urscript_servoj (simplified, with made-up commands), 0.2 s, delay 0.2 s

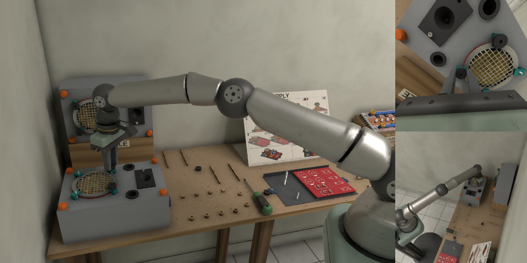R joints 14 72 34 36 -34 75 -169, 774 -61 158, 5 -1 -100, 9 100 -1, 24. Torso joints 566. Base. Camera 295 597 670, 26 -85 -45, -95 -31 4
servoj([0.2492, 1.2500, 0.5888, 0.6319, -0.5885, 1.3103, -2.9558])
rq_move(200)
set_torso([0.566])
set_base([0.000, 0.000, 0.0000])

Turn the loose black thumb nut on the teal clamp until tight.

servoj([0.2443, 1.2466, 0.5707, 0.6333, -0.5723, 1.3065, -2.8416])
rq_move(254)
set_base([0.000, 0.000, 0.0002])
